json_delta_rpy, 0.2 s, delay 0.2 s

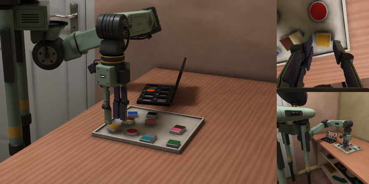R 413 -423 869, 2 -3 -100, -73 -68 0, 38. Base. Camera 297 -1476 1276, 16 94 -30, 99 -16 2

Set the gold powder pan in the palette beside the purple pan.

{"arm": {"position": {"x": 0.0, "y": -0.6, "z": -6.7}}}
